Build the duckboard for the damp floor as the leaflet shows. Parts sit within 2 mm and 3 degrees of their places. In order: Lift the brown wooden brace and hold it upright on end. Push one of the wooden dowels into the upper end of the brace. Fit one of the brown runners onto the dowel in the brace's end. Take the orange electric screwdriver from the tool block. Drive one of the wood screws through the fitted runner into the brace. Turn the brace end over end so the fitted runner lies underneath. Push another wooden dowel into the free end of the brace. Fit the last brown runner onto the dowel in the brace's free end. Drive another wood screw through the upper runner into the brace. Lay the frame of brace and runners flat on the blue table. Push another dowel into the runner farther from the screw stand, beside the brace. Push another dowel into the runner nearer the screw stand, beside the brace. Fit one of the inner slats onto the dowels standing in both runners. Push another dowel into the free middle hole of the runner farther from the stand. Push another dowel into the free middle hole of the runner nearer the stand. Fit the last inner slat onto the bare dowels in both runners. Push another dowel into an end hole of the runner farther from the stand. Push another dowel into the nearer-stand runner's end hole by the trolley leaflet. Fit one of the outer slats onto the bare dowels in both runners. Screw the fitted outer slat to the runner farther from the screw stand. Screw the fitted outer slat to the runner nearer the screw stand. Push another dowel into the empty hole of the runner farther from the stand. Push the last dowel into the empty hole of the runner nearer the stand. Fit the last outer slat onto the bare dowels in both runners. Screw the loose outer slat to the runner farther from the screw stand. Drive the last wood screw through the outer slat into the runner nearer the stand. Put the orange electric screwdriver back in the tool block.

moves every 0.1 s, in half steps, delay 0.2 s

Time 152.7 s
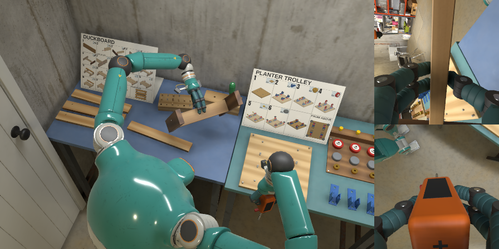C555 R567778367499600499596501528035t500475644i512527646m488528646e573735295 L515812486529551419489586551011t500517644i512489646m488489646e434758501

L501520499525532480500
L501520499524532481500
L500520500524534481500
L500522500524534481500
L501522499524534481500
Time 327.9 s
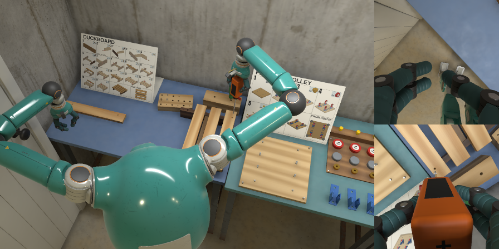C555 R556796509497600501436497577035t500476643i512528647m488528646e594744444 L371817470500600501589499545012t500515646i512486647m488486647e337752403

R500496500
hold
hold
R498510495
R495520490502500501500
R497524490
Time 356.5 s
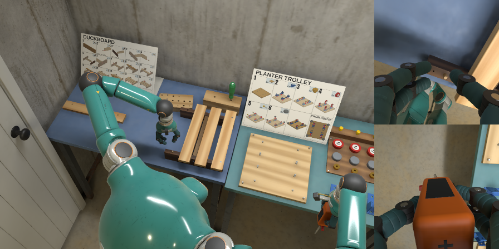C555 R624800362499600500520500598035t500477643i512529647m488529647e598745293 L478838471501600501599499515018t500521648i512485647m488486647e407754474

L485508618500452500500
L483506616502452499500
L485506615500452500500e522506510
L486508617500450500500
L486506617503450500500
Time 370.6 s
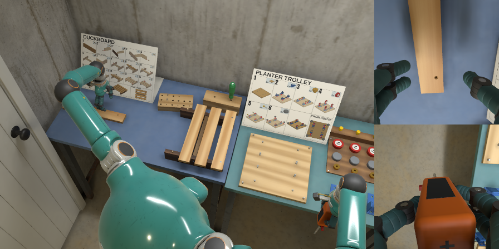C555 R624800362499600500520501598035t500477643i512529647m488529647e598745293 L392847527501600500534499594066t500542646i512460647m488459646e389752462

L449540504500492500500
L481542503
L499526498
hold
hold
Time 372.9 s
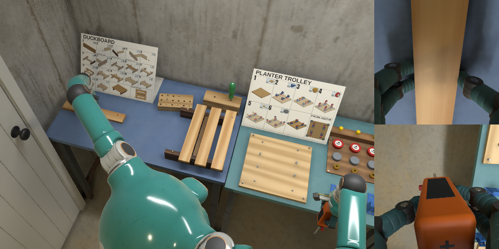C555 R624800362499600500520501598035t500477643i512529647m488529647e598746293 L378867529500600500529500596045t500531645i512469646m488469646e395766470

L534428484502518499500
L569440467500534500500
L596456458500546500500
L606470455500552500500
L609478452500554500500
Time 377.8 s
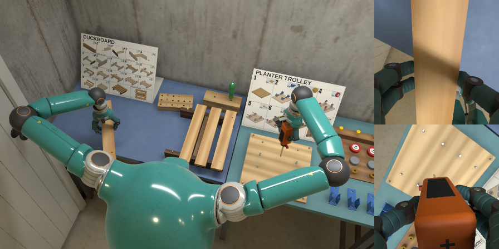C555 R603800448499600499467501595035t500477643i512529647m488529647e615745375 L409836478500600500598500518045t500531645i512469646m488469646e356753431

L502496502500496500500
L519488505502482500500
L538488508504464499500
L552496509502448498500
L563502511500436498500
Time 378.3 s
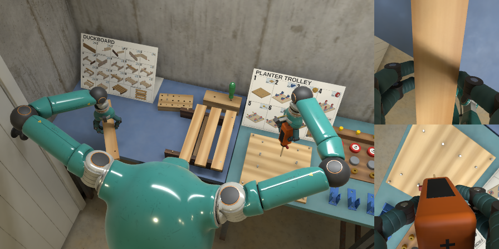C555 R603800448499600499467501594035t500477643i512529647m488529647e615745375 L413835479500600502595500531045t500531645i512469646m488469646e358754434

L567502515500432498500
L567502515500432498500
L567500513500432498500
L567500513500430498500e545508547
L567502513500430498500e549506546
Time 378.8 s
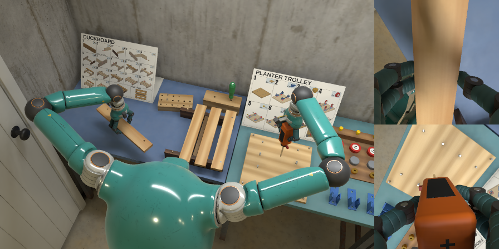C555 R603800448499600499467501594035t500477643i512529647m488529647e615745375 L433835483500600501555499584045t500531645i512469646m488469646e367758447

L567502513500430498500e550508544
L567502513500430498500
L567500513500430498500
L567500513500432498500
L567500513502432498500
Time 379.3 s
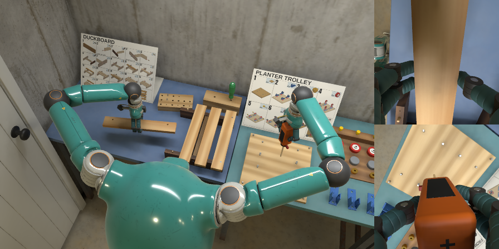C555 R603800448499600499467501594035t500477643i512529647m488529647e615745375 L449836486501600501500499600045t500531645i512469646m488469646e381761459

L567502513502430498500
L567502513500430498500
L567502513500430498500e564502528
L567500513500432498500
L567500513500432498500
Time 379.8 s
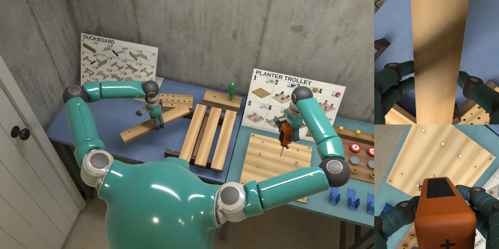C555 R603800448499600499467501594035t500477643i512529647m488529647e615745375 L467837490501600502440499580045t500531645i512469646m488469646e397763467

L565502511500432498500
L561508512502436498500
L553514511502446498500
L532526507500466500500
L513534502500486500500
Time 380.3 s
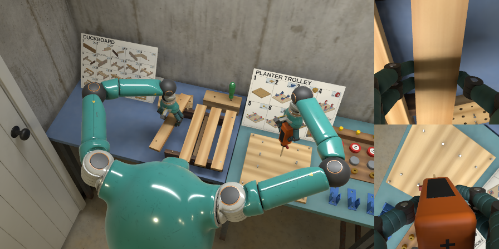C555 R603800448499600499467501594035t500477643i512529647m488529647e615745375 L484838493501600502406500534045t500531645i512469646m488469646e413766471

L500526500
hold
hold
hold
L513510494496500499500
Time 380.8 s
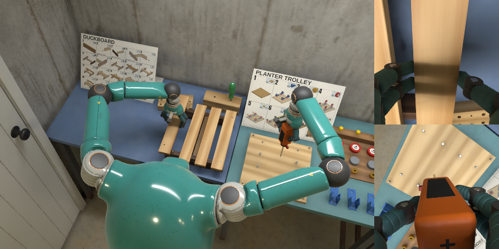C555 R603800448499600499467501594035t500477643i512529647m488529647e615745375 L485843494500600502404500528045t500531645i512469646m488469646e415769472

L525522490494500499500
L523524490
L510518496
L502508500500500500500
hold
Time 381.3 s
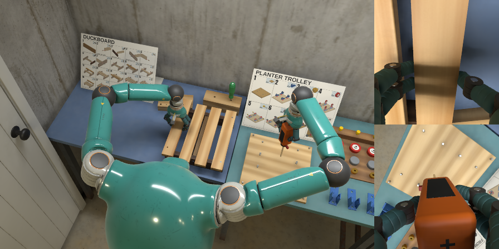C555 R603800448499600499467501594035t500477643i512529647m488529647e615745375 L489848492501600500404501528045t500531645i512469646m488469646e419772472

hold
hold
L498506500
L498510500
L498514500
L500514500
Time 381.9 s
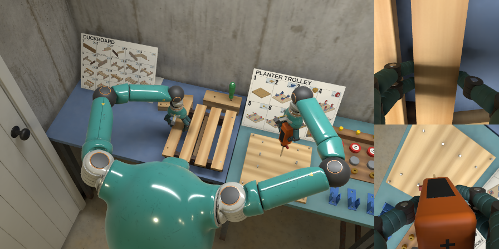C555 R603800448499600499467501594035t500477643i512529647m488529647e615745375 L489850492501600499404501528045t500531645i512469646m488469646e419773472

L500514500
L500520500
L500524500t500463485m500532489
L500526498
Lt500462483i500531490m500531490
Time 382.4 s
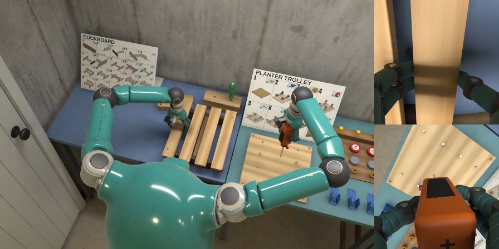C555 R602800448499600499467501594035t500477643i512529647m488529647e615745375 L489851492501600500404501528045t500531645i512469646m488469646e419774472

L498524500
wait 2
L500514500t500470489i500524493m500524493
L500504500t500489498i500509499m500508499
L500502500500500500500t500501500i500499500m500499500
L500498500t500502500i500498500m500498500
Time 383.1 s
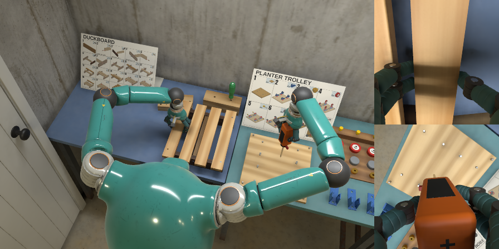C555 R603800448499600499467501594035t500477643i512529647m488529647e615745376 L489851492501600499404501528046t500532644i512468646m488469646e419774472

L500474500t500502500i500497500m500497500
L499450496500500502500t500503500i500497500m500497500
L494458477
L489486457t500496501i500504501m500504501
L487500447t500489501i500512501m500511501
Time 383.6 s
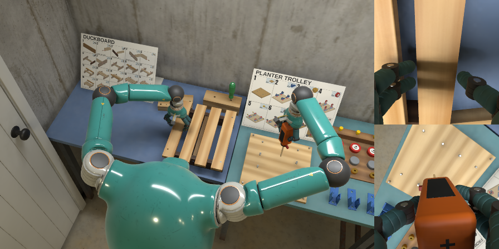C555 R603800448499600499467501594035t500477643i512529647m488529647e615745375 L489845491500600500404500528053t500535645i512465646m488465646e418770472

L487500447t500489501i500512500m500512500e483488497
L487500447t500488500i500513500m500513500
L487498447t500496499i500504499m500504499
L487500445t500484494i500513496m500513496
L489500447t500497499i500503499m500502499e487508498
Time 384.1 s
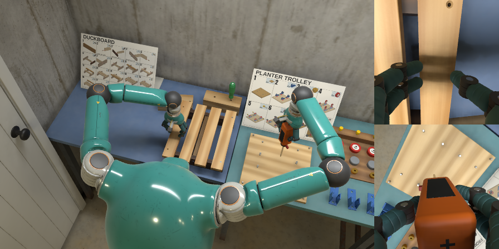C555 R603800448499600499467501594035t500477643i512529647m488529647e615745375 L485844476500600500404500528026t500522645i512479647m488479647e412767471

L492502451t500486495i500512496m500511496e481568495
L493502459500502502500t500504503i500499502m500499502e482640487
L488504468t500494498i500505499m500506499e489676471
L487510472500498500500t500507503i500495502m500496502e496640466
L489520471e500594467
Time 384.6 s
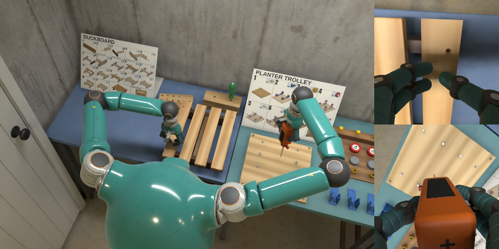C555 R603800448499600499467501594035t500477643i512529647m488529647e615745375 L483844465500600500404500529010t500513643i512487645m488486645e408791468

L495524483t500506503i500496502m500496502e501554480
L499528494
L500526500
Rt500534482i500468488 L500530500
L500530500
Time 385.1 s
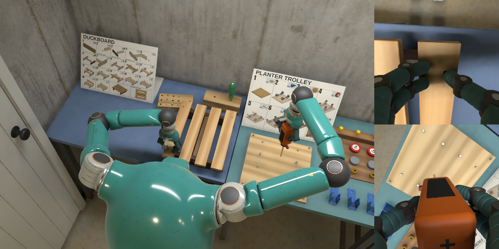C555 R603800448499600499467501594035t500477643i512529647m488529647e615745375 L481848460500600501404500528017t500518645i512484646m488484646e408804464

Li500499501m500499501
hold
Lt500494498i500504499m500504499
L498522500t500492497i500506498m500506498
L498500500t500494498i500503499m500503499
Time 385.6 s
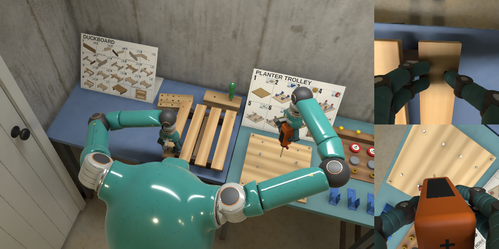C555 R603800448499600499467501594035t500477643i512529647m488529647e615745376 L482848460500600501404500528017t500518645i512484646m488484646e408805464

L499476506t500502501i500497501m500497501
L511470543t500508503i500493502m500493502e511462514
L524482583t500508503i500493502e519456517
L528496603
L531502608
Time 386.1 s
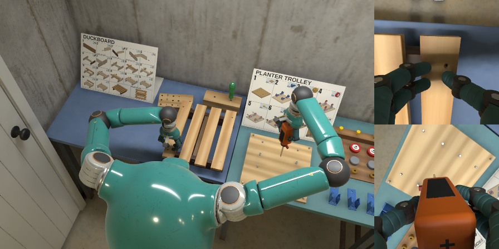C555 R602799448499600499467500594035t500477643i512529647m488529647e615745375 L483844466500600500404500528018t500518645i512483646m488483646e411799466

L531500610t500501500
L531500608
L531500610
L531500608
L529502600
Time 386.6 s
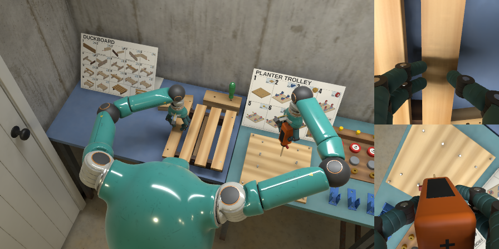C555 R603800448499600499467501594035t500477643i512529647m488529647e615745375 L492844498500600499404500528024t500521646i512480647m488480646e424793470

L526502591
L521508576
L518518558
L512526534500500500500
L505528515
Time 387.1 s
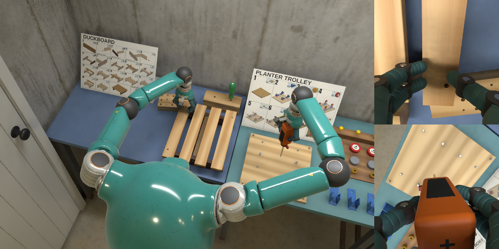C555 R603800448499600499467501594035t500477643i512529647m488529647e615745375 L498845520500600500404500528024t500521646i512480647m488480646e446786468

L501528504502500500500
L500536500
L500538500
hold
Lt500499501i500504499m500504499
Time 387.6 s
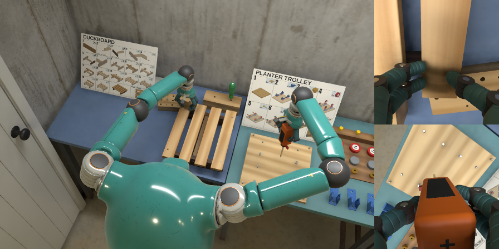C555 R602800448499600499467501594035t500477643i512529647m488529647e615745375 L499848523499600501404499527024t500520644i512479647m488479647e451785466

Lt500492498i500509497m500509497
Lt500485495i500515495m500514495
L500520500t500486496i500513496m500512496
L498492500t500494499i500506498m500506498
L488464492500504500500t500505502i500498500m500497500
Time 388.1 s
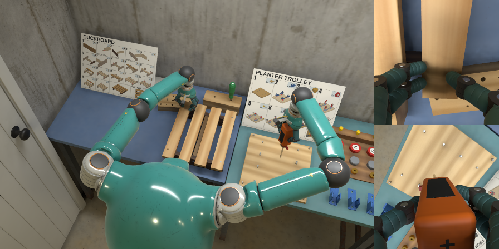C555 R603800448499600499467501594035t500477643i512529647m488529647e615745376 L500848523499600501404499528023t500520643i512480646m488480646e451785467

L470440477502512500500t500511503i500494501m500494501
L454446457502522500500t500506503i500496502m500496502
L437478440500530500500m500500501
L429502431498536500500
L423510428496540499500i500501500
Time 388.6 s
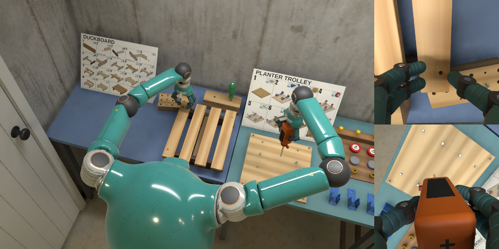C555 R602799448499600499467500594035t500477643i512529647m488529647e615745375 L493839516499600502408498539027t500522645i512478646m488478646e430785471

L422508424496540499500
L420508424498540500500
L422510424498540500500
L429510431496536501500
L439508441496532501500
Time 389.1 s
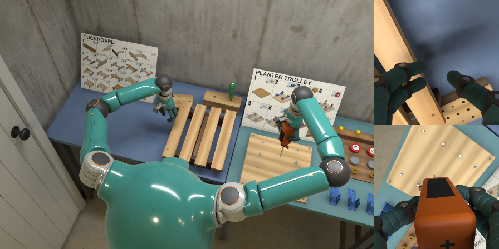C555 R603800448499600499467500594035t500477643i512529647m488529647e615745375 L472840497500600502427499569025t500521646i512479647m488480646e401789467

L456506459498524500500
L471506473498514500500
L485504486498506500500
hold
hold
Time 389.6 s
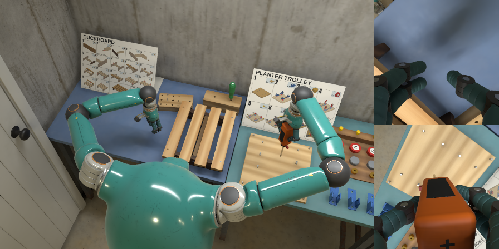C555 R603800448499600499467501594035t500477643i512529647m488529647e615745375 L459841485500600500444500583025t500521646i512479647m488480646e388788462

hold
B501501505
B503502516
B506504531
B509506546
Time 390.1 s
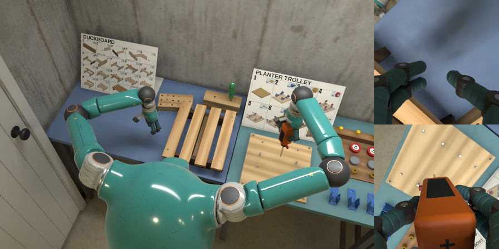C555 R601800451499600499466500594035t500477643i512529647m488529647e615745378 L457841485500600500443500582025t500521646i512479647m488480646e386788461

B512508557
B513509566
B514510572
B515510574
B514510573
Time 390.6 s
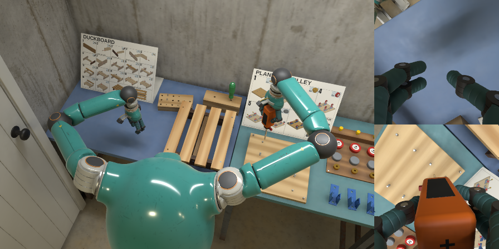C555 R578800482499600499446501584035t500477643i512529647m488529647e607745414 L430841484500600500426500568025t500521646i512479647m488480646e366788445

B513509568
B512508560
B510507550
B507505538
B505503523
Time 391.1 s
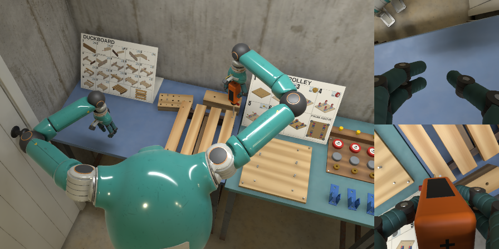C555 R545800510500600499428501569035t500477643i512529647m488529647e590745451 L401841477500600500412500548025t500521646i512479647m488480646e349788423

B502501509
hold
hold
hold
hold
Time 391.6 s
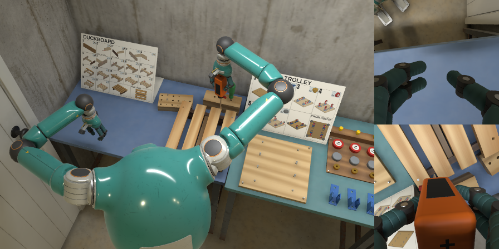C555 R539800513500600499425501566035t500477643i512529647m488529647e586745456 L397841474500600500411500545025t500521646i512479647m488480646e346788419

R495494502 Lt500499500i500501500
R471486511504500501500 Lt500495500i500505500m500504500
R440490525 Lt500495500i500505500
R412500538503498503500 Lt500496500i500505500m500505500
R396508547501496503500 Lt500495498i500504499m500503499
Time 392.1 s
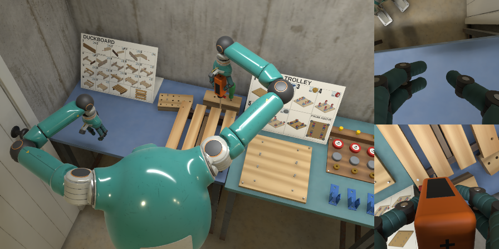C555 R533798516499600500425499566035t500477643i512529647m488529647e583745460 L397841474500600500411500545018t500518646i512483647m488482646e346788419

R390508552501496503500 Lt500487495i500510497m500510497
R390508552503498503500e408504560 Lt500500501i500501500m500501500
R391506550503498503500e404504553 Lt500504502i500498501
R389506549503496503500e398508548
R388508551503496503500e391512542 Lm500498501
